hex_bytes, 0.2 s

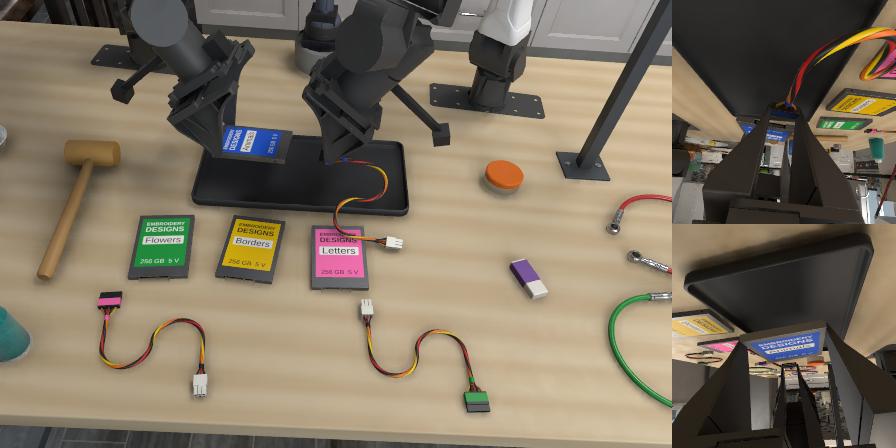R -129 481 586, 60 79 -12, 10 8 99, 69. L 28 477 555, -60 80 5, -15 -5 -99, 23. Camera 545, 5 75 66, 100 -6 0

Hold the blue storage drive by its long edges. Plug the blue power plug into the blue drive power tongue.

7997FC7F584180881E37279E879816804802806D45
